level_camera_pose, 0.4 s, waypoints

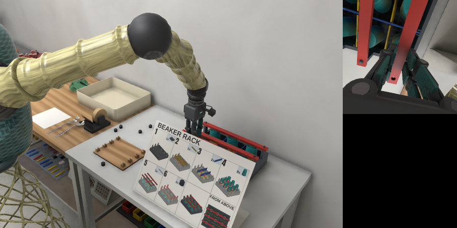R 110 771 1166, -1 100 0, -64 0 -77, 21. Camera 926, 1 50 87, 100 -2 0
R528693542499600500436500423021

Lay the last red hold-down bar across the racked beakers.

R527694541500600500436500423000
